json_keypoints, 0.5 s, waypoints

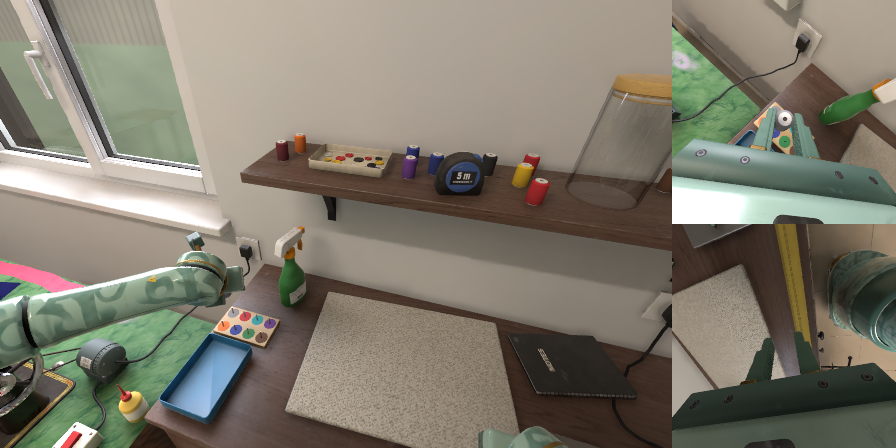R 316 -119 935, 24 1 -97, -97 -1 -24, 29. L 513 424 974, 57 36 -74, 53 -85 0, 23. Base. Head 18 34. Camera 125 28 1476, 79 26 -56, 31 -95 0
{"right": {"points": [287.1, -121.0, 1051.6, 339.8, -119.3, 941.0, 292.2, -119.6, 929.2]}, "left": {"points": [444.4, 380.8, 1062.8, 524.6, 405.1, 974.3, 501.7, 441.9, 974.2]}, "base": [0.0, 0.0, 0.000], "head": [0.314, 0.594]}

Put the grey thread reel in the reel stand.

{"right": {"points": [287.1, -121.1, 1051.5, 339.8, -119.3, 941.0, 292.2, -119.6, 929.2]}, "left": {"points": [460.9, 387.1, 991.8, 536.7, 422.0, 903.6, 513.7, 451.5, 903.4]}, "head": [0.314, 0.596]}
